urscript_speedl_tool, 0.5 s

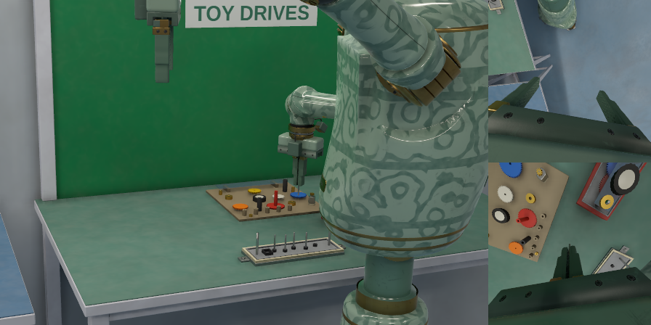R 163 628 2050, 0 100 0, 87 0 -50, 2. L -120 213 1283, 0 100 0, 4 0 -100, 110. Base. Camera 1550, 1 27 96, 100 -3 0

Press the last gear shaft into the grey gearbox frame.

speedl(in_tool([-0.143, 0.123, 0.013, 0.01, 0.00, 0.65]), a=5) # right
rq_move(254) # right
speedl(in_tool([0.000, 0.000, 0.000, 0.00, 0.00, 0.00]), a=5) # left
rq_move(0) # left
set_base([0.000, 0.000, 0.000])
